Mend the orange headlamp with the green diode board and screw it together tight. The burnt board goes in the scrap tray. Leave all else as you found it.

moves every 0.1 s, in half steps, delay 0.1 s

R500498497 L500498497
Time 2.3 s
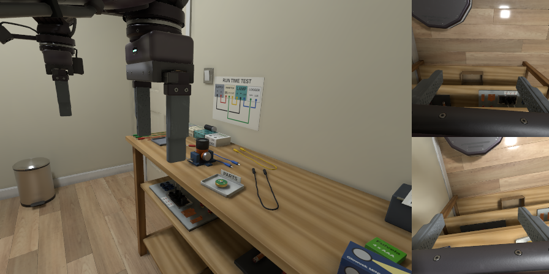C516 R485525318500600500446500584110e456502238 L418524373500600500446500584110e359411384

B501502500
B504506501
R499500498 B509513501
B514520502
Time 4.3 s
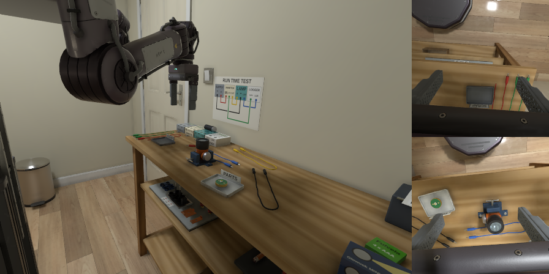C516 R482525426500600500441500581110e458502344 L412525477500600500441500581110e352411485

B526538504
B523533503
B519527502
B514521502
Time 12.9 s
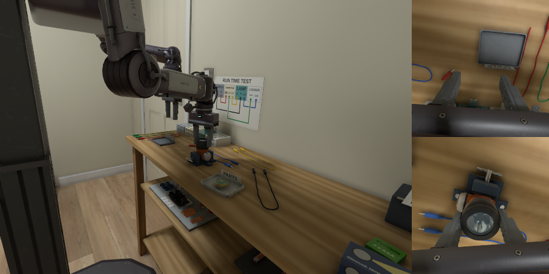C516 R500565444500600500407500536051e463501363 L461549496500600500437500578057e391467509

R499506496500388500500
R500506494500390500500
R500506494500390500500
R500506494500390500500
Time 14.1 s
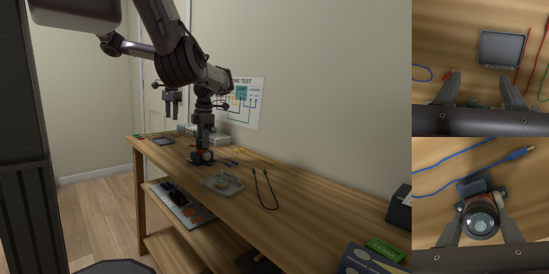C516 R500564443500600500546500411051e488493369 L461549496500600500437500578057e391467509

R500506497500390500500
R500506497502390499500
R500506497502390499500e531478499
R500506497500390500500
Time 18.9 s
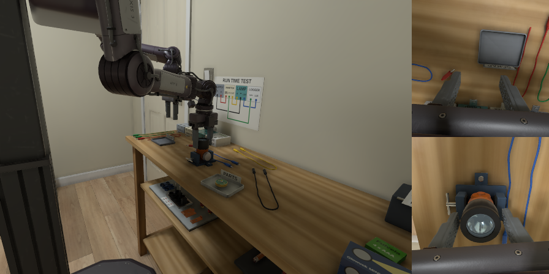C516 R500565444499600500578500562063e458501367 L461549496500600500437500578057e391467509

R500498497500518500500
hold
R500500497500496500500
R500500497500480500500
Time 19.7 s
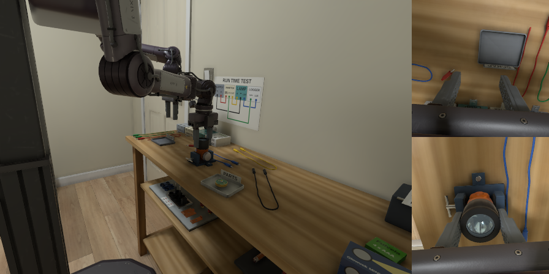C516 R500565444500600500573500569051e458501366 L461549496500600500437500578057e391467509

R499498496500394500500
R499500496498394501500
R499500496500392500500
R499498496500392500500
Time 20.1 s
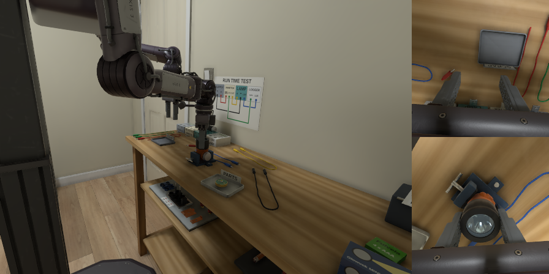C516 R500565444500600500501500600051e459502363 L461549496500600500437500578057e391467509

R499498496499394498500
R500498494499396498500
R500498494499396498500
R500500494499394498500
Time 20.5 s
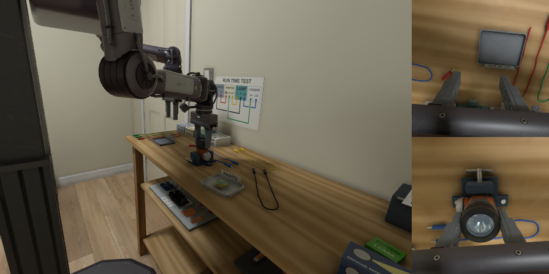C516 R500565444500600501427500569051e460502362 L461549496500600500437500578057e391467509

R500500494499394498500
R500498494499394498500
R500498494499394498500
R500498494499396498500
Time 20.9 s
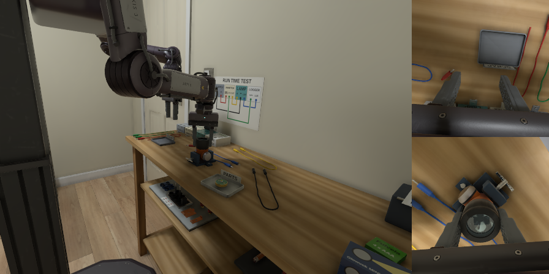C516 R500565444500600500400500494051e463501363 L461549496500600500437500578057e391467509

R502500496500396497500
R502500496502394499500
R502500496502394499500
R502498496502394499500
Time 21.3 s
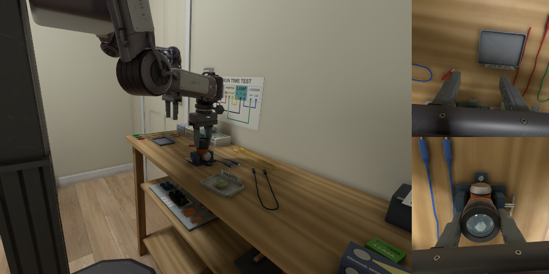C516 R500565444500600500444500417051e470500367 L461549496500600500437500578057e391467509

R502498496502394499500
R502498496502394499500e536490505
R502498496502396499500
R502498496502396499500
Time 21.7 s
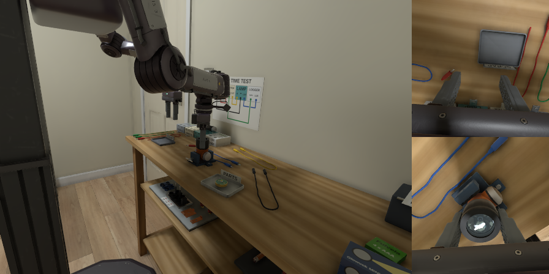C516 R500565444500600500512500401051e476498368 L461549496500600500437500578057e391467509

R502498496502394499500
R500498497500394500500
R500498497500394500500e548476500
R500498497501396502500
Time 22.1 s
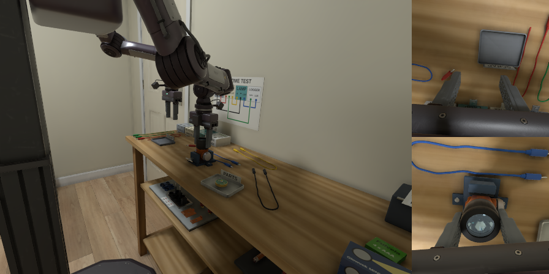C516 R500565443500600499580499440051e488494368 L461549496500600500437500578057e391467509

R500498497501396502500
R500498497500394500500e535478504
R500498497500396500500
R500498497500412500500
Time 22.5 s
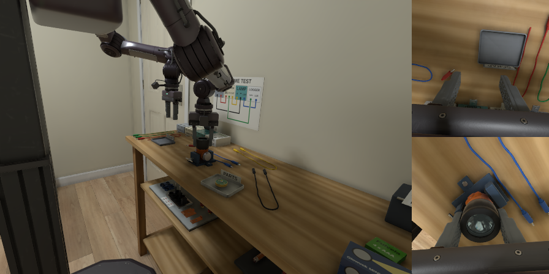C516 R500565443501600500596499527051e498488368 L461549496500600500437500578057e391467509

R500496497500434500500
R500496497500464500500e521482508
R500496497500488500500
R500496497
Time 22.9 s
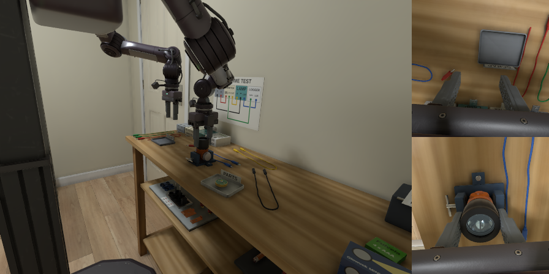C516 R500565443501600500578500563051e502485369 L461549496500600500437500578057e390467509

hold
hold
hold
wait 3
R496498498
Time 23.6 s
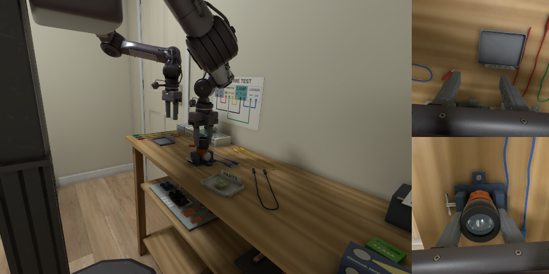C516 R500564443501600500577500564051e502484369 L461549496500600500437500578057e390467509

hold
R499498498
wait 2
R500478497500516500500e517486507 L503498492
R499458496500532500500e529474509 L508498485e515496502
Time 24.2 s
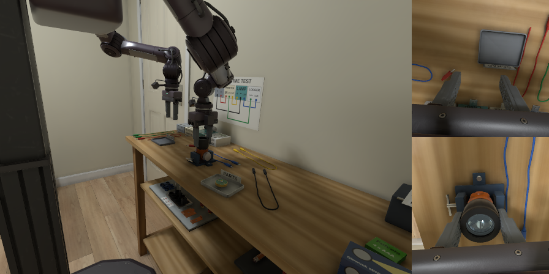C516 R500564444501600500577500564051e502484369 L461549496500600500437500578057e390467509

R502450493500538500500e539462508 L516498476e527490503
R505454482500538500500e551446501 L524500466e537492502
R516468454500538500500e556444473 L533500453e550490499
R526484424500538503500e551450442 L538498443e560488498
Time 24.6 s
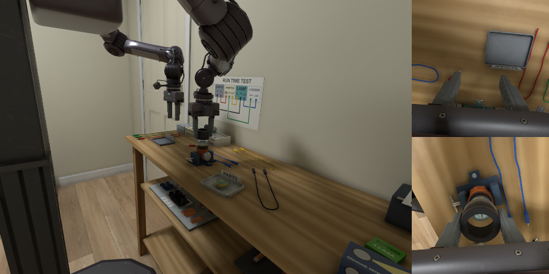C516 R500555442501600500591499541051e511476370 L465549491500600500437500578057e395465509

R531496404500538503500e544452422 L541496438e567484495
R534502396500538500500e537448415 L543494436e570482489
R535506395500538500500e525454410 L544494438e573480487
R535510395500538500500e506468404 L542496439e572482482
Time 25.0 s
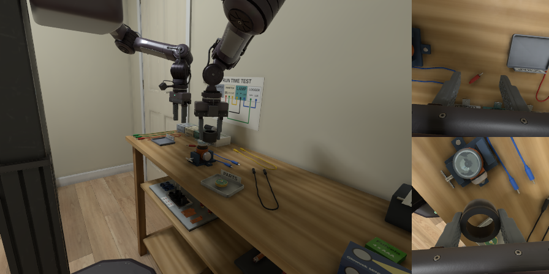C516 R507553423500600500599500512051e521465353 L474549478500600500437500578057e409462508

R534512396500538500500 L541496440e568486475
R532514397500538500500 L542496439e569484469
R534518399500536500500 L541498440e563492463
R534520399500536500500 L541500440e557500458
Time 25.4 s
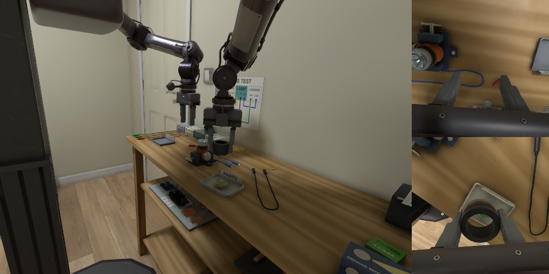C516 R515556400500600500598500483051e520458331 L484549465500600500437500578057e425458503

R532524400500538500500 L541500440
R532530403500538500500 L539502442
R530538407500538500500 L536508444
R525544419500536497500 L533512453
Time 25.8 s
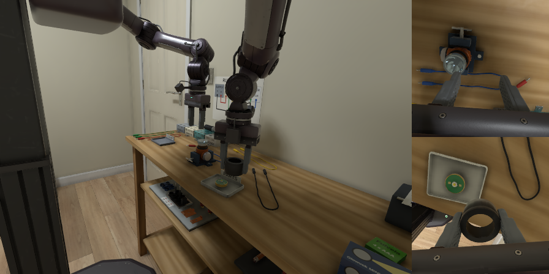C516 R524563375500600500588500452051e514450313 L495549450499600500437500578057e439460490

R516542446500536497500 L524518466
R508534472500540500500 L511522480
R502518490500556500500 L503520492
R497504500500574500500 L499516498
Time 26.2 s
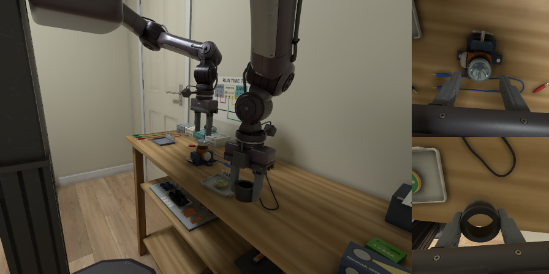C516 R528571364500600500572500431051e512450311 L500553443499600500437500578057e443461484

R496498501500588500500
R496498498500596500500 L497500500
R499498498500600500500
R497498500500600500500
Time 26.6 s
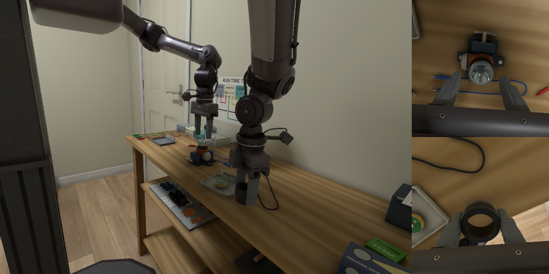C516 R528572364500600501515501401051e511452310 L500555443500600500437500578057e443462483

R497498503498600501500
R497498503498600501500
R497498500500600500500
R497498500499600498500
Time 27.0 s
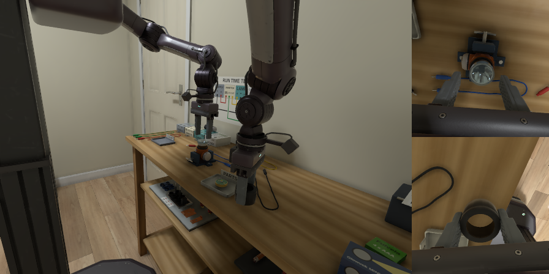C516 R528572364500600500434500425051e509454309 L500555443500600500437500578057e443462483

R497498500499600498500
R497498500500600500500
R497498500500602500500
R497498500500600500500
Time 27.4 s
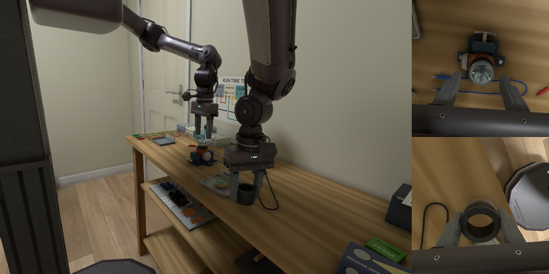C516 R528572364500600500402500482051e508455309 L500555443500600500437500578057e443462483

R497498500500588500500
R498500501500574500500
R498506501500554500500
R497512500500534500500
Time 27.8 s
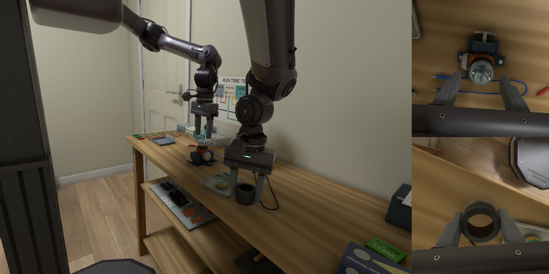C516 R528572364500600500412500548051e506457308 L500555443500600500437500578057e443462483

R497508500502516499500
hold
R497498500
hold
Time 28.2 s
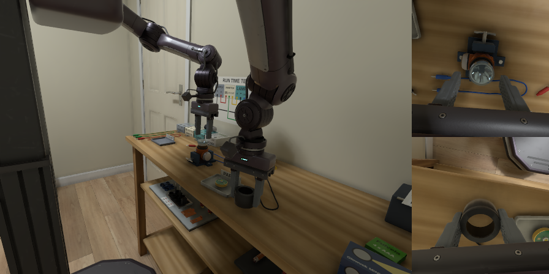C516 R528574364500600501421500561051e506458308 L500555443500600500437500578057e443462483

hold
hold
L496498501
R497498503 L494498502
hold
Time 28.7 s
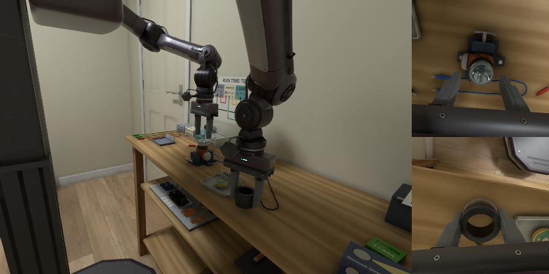C516 R528574364500600501421500561051e505458308 L500555443500600500437500578057e443462483

hold
hold
R497508500 L498508501
R497520500 L497520503
R497526500 L496524501
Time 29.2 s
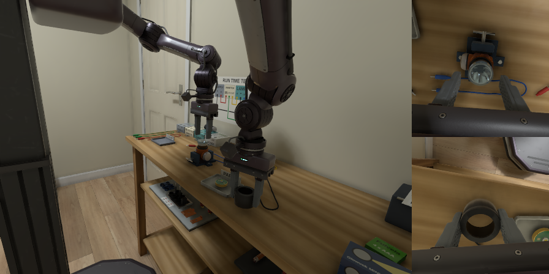C516 R528575364500600501421500561051e505459309 L500556443500600500437500578057e442462483

R497524500499502498511e503516516 L497524500500500500481
R497516500 L497516500
R498506501500500500500 L496506501
hold
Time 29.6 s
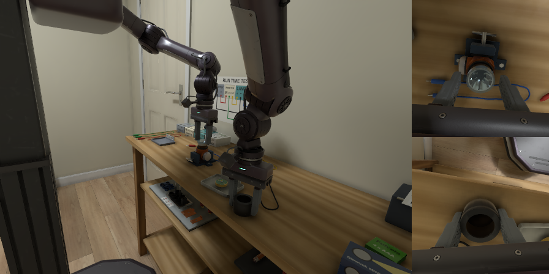C516 R528580364500600500421500562051e506462311 L500561443499600500437500578050e442464481

L498500501500500500494
L498498501
R498494501
R497492500 L497494500
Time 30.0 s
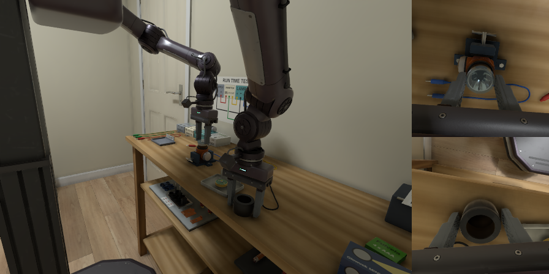C516 R528581364500600500421500562062e506462311 L500561444499600500437500578042e442464481

R499488498 L496490501
R497474500 L496484501
R497458503 L496480501
R494442508 L491478508
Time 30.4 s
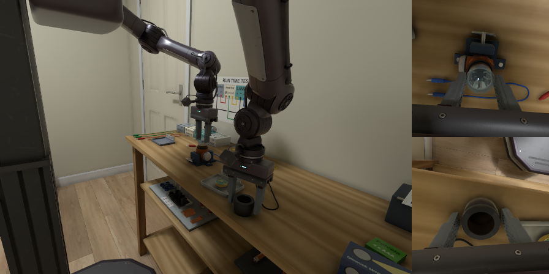C516 R528578364500600500421500562062e506460310 L500560444500600500437500578042e442464482

R490432522500500500491 L483478517
R479434552 L471484531
R468444581 L462494544e470492542
R462456597 L455502552e463492546
